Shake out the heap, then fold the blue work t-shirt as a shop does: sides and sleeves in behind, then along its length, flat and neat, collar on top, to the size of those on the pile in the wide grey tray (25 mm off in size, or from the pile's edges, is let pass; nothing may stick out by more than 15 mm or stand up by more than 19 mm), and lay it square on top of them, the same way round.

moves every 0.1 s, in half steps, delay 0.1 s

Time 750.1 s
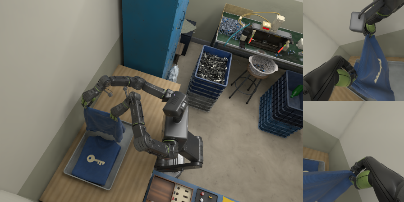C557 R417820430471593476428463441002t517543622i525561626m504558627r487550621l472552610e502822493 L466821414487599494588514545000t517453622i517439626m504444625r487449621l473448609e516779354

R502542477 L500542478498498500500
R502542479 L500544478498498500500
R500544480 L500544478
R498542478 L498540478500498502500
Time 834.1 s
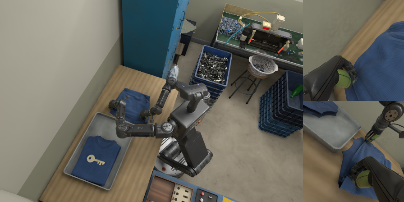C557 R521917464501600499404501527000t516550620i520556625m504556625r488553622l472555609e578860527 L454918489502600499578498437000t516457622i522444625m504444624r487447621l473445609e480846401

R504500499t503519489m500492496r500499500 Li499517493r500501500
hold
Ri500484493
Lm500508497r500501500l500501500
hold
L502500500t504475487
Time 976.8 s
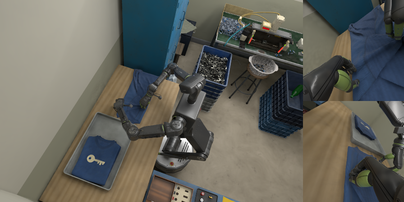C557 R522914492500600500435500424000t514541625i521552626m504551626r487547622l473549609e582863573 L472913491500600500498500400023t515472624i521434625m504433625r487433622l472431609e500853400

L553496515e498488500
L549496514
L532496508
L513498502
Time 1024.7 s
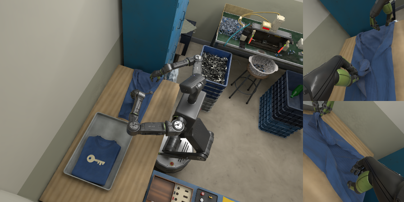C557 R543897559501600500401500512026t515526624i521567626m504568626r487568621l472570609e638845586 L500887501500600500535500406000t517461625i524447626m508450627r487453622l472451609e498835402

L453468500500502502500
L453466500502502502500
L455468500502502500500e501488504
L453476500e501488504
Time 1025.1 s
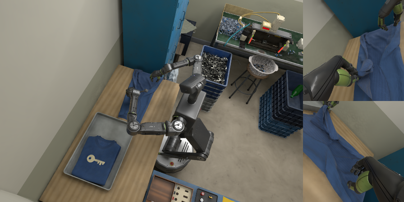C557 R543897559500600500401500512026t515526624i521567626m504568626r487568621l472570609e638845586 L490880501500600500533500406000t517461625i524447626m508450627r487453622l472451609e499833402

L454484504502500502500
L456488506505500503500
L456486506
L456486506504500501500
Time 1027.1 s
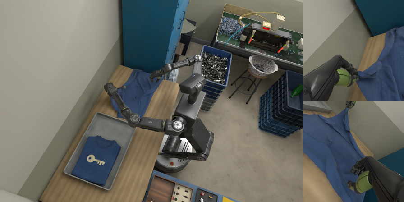C557 R543897559500600500401500512026t515526624i521567626m504568626r487568621l472570609e638845586 L443881511494599514540515410000t517461625i524447626m508450627r487453622l472451609e499841421

L473526507507494505500
L473528507507496505500
L477524506505496503500
L486514502
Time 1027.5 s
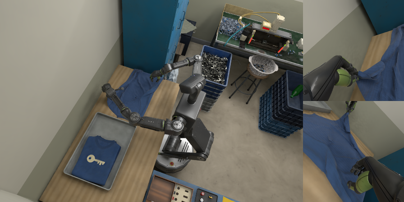C557 R543897559501600500401500512026t515526624i521567626m504568626r487568621l472570609e638845586 L437888514491598518543520412000t517461625i524447626m508450627r487453622l472451609e500846426

L496502499
hold
L504498497502500500500
hold
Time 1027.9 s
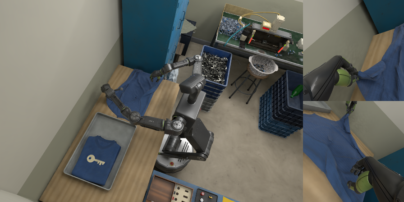C557 R543897559500600500401500512026t515526624i521567626m504568626r487568621l472570609e638845586 L436888514491598519543521412000t517461625i524447626m508450627r487453622l472451609e500846427

hold
hold
L501496496
hold
hold
L502498498
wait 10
L517484493498504498500
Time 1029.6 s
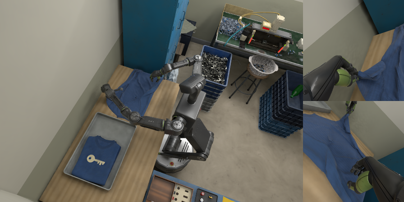C557 R543897559500600500401500512026t515526624i521567626m504568626r487568621l472570609e638845586 L436888514491598519543521412000t517461625i524447626m508450627r487453622l472451609e500846427

L532472486496506499500e491478471
L538468483496506499500
L538470483495508497500
L538472485495508497500
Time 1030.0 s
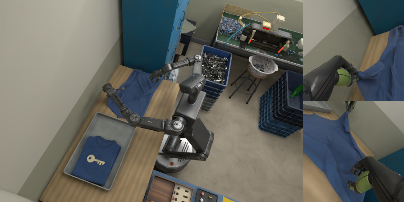C557 R543897559500600500401500512026t515526624i521567626m504568626r487568621l472570609e638845586 L443883512493598516540518410000t517461625i524447626m508450627r487453622l472451609e499842420

L538470485495508497500
L542478482493508497500
L547484479493510497500
L551488479495510497500
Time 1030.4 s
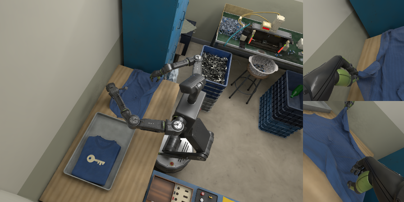C557 R543897559501600500401500512026t515526624i521567626m504568626r487568621l472570609e638845586 L452878509496599512534513407000t517461625i524447626m508450627r487453622l472451609e498839414

L551488479495510497500e499486470
L551488479493510497500
L549492479493508497500
L545506482494508499500
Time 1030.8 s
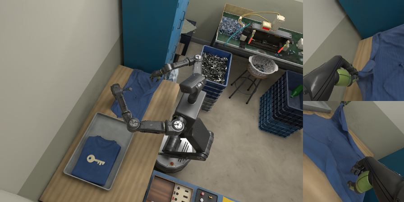C557 R543897559500600500401500511026t515526624i521567626m504568626r487568621l472570609e638844586 L462876504498600508528508404000t517461625i523447626m508450627r487453622l472451609e498836407

L542516484496508499500
L538524483496508499500
L538526483496508499500
L538526483496506499500
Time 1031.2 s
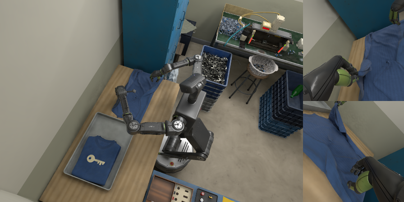C557 R543897559500600500401500512026t515526624i521567626m504568626r487568621l472570609e638844586 L471881501499600505522505403000t517461625i523447626m508450627r487453622l472451609e498838403

L538526485496506499500
L538524485496508499500e499504486
L538526485496508499500e500504488
L536532485498506498500e502512487
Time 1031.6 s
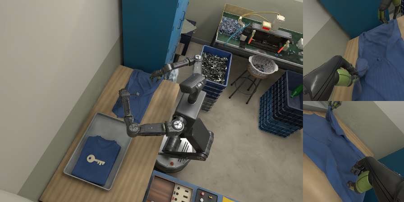C557 R543897559501600500401500512026t515526624i521567626m504568626r487568621l472570609e638844586 L478886499500600502518502402000t517461625i523447626m508450627r487453622l472451609e499839400

L532540484500504498500e501514486
L530540485500504500500e502514487
L532542486500506500500
L530542486
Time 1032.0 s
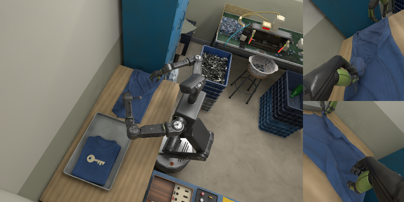C557 R543897559501600500401500512026t515526624i521567626m504568626r487568621l472570609e638845586 L486895496500600501513500401000t517461625i523447626m508450627r487453622l472451609e499843396

L530544485500504500500
L532542486500506500500
L530538486
L519524491500502500500
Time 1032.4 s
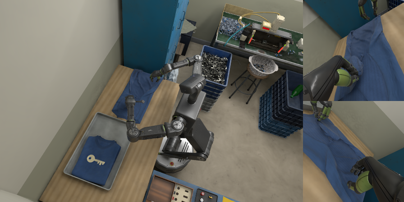C557 R543897559500600500401500512026t515526624i521567626m504568626r487568621l472570609e638845586 L493905493500600501510501400000t517461625i523447626m508450627r487453622l472451609e500848393

hold
hold
hold
hold
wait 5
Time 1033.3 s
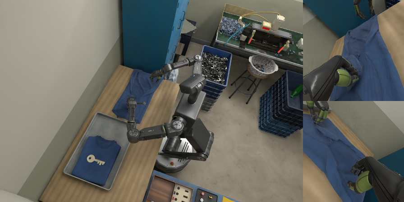C557 R543897559501600500401500512026t515526624i521567626m504568626r487568621l472570609e638845586 L495907492500600500509500400000t517461625i523447626m508450627r487453622l472451609e500848393

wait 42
L508504499500498500500
L516508499500496500500
L522510498500494500500
L520510498500494500500
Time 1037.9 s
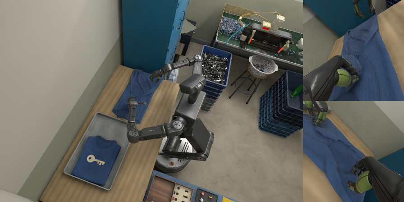C557 R543897559501600500401500512026t515526624i521567626m504568626r487568621l472570609e638845586 L497909493501600500512500401000t517461625i523447626m508450627r487453622l472451609e500849393

L520510496500494500500
L518512497500494500500
L516514497500494500500
L516514499500496500500
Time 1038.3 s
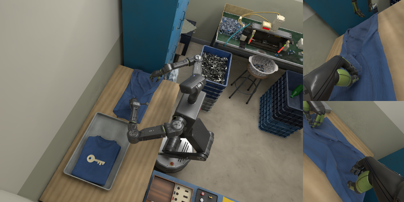C557 R543897559500600500401500512026t515526624i521567626m504568626r487568621l472570609e638845586 L501912493501600500517500401000t517461625i523447626m508450627r487453622l472451609e500851393

L514514499500496500500
L512512498500496500500
L508508497
L504502497
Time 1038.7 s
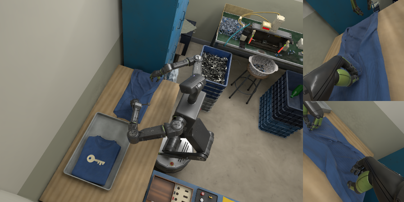C557 R543897559500600500401500512026t515526624i521567626m504568626r487568621l472570609e638845586 L503915493501600500519500402000t517461625i523447626m508450627r487453622l472451609e501853394

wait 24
Lt502464481
Lt501473487i497512494m497508494r500495500l499495501
Lt499495496i498497498m496494498r500488500l499488501
Lt498513499i498490499m498485499r499477502l499481501
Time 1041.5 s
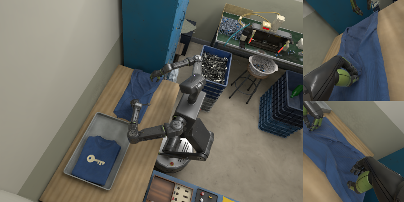C557 R543897559501600500401500512026t515526624i521567626m504568626r487568621l472570609e638845586 L503915493501600500519500402000t517460624i523445626m506448626r487449622l471446610e501853394

Lt498517500i498485500m498485500r500484500l501482499
Lt499518501i499485500m499485500r501493499l501489499
Lt500508500i499492500m499492499r501496498l501495499
Lt500502500i500498500m500497500
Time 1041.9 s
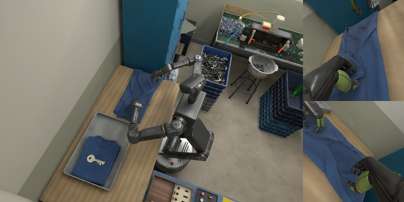C557 R543897559500600500401500512026t515526624i521567626m504568626r487568621l472570609e638845586 L503915493501600500519500402031t515476624i521430625m504431625r487433622l472429609e501853394

Lt500499500r500497500
hold
hold
hold
hold
hold
hold
hold
hold
L500498498
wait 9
L500490498
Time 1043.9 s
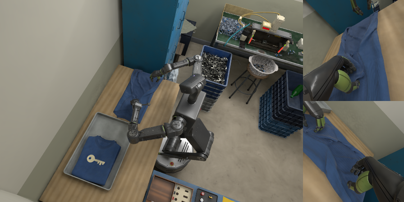C557 R543897559500600500401500512026t515526624i521567626m504568626r487568621l472570609e638845586 L503915493501600500519500402030t515476624i521430626m504431626r487430621l472428609e501853394

L499482496
L499478496
L500480498e498482500
L500478498
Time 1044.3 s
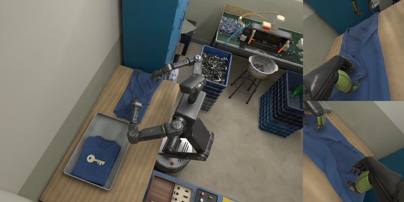C557 R543897559501600500401500512026t515526624i521567626m504568626r487568621l472570609e638845586 L503911493501600500519500402030t515476624i521430626m504431626r487430621l472428609e500850394

L500478498
L501480496
L499478496
hold
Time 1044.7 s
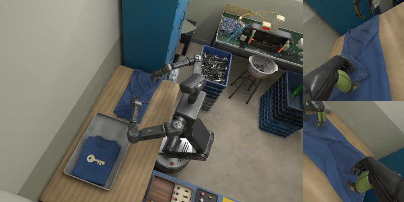C557 R543897559501600500401500512026t515526624i521567626m504568626r487568621l472570609e638845586 L503907492501600500519500402030t515476624i521430626m504431626r487430621l472428609e500848393

L500494498
hold
hold
R487496460500490500500t500498500i500502500m500502500r500502500l500502500 L485494497
R474496421500478500500 L466488494500502502500
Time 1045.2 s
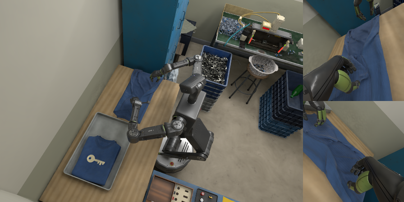C557 R542897556500600500400500509027t515526624i521567626m504568626r487568621l472570609e636845587 L501906492501600500519500402030t515476624i521430626m504431626r487430621l472428609e500847393

R467496406500474500500e430514508 L455486490500504502500
R465496407500474500500e424510506 L455488490500504500500
R467494406500474500500 L460488491500504500500
R469496406498472500500 L460486491500506500500
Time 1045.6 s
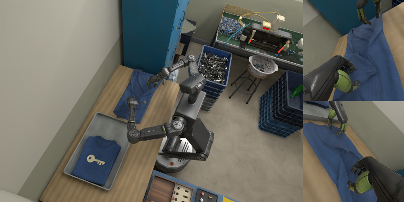C557 R535896536501600500401501489030t515524624i521569626m504570626r487570622l472572609e619849587 L492904491500600500516500401030t515476624i521430626m504431626r487430621l472428609e500846392

R469496408498472502500 L460486491
R470496410500474502500 L460486491500504502500
R469496408500474500500 L460488493500504502500
R468496410500474500500 L460490493500504500500
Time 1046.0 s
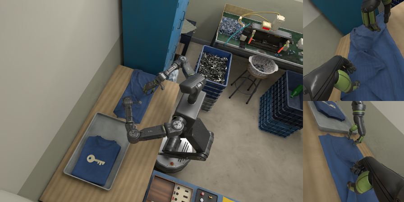C557 R528896517500600500405500469030t515524624i521569626m504570626r487570622l472572609e600852583 L483901489499600500512500401030t515476624i521430626m504431626r487430621l472428609e500845392

R467504408498474500500e415510467 L458496493500504500500
R467512408498474502500 L457502496500504500500
R470514410500474502500 L459508495500504500500
R470514412500474500500 L461508497500506502500
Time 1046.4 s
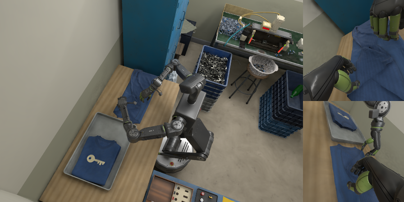C557 R521898497500600500413500451030t515524624i521569626m504570626r487570622l472572609e582855575 L473902488500600500509500400030t515476624i521430626m504431626r487430621l472428609e500847394

R470514410500474500500 L459506497
R470516410498472500500 L459506497500504500500
R470516412498472502500e438508440 L459506497500504500500e498504523
R470514412500474502500e440504436 L459508495500504500500
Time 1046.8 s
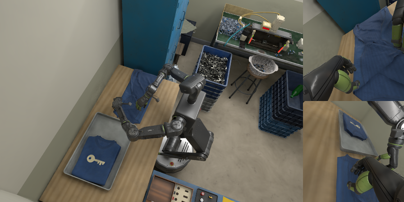C557 R514902477500600500425500434030t515524624i521569626m504570626r487570622l472572609e567858562 L463904487500600500506500400030t515476624i521430626m504431626r487430621l472428609e499849398

R470512412500474502500e443506429 L459506497500506502500
R471512418498476500500e453508433 L463506497
R483508448498486500500 L480502500500502500500
hold
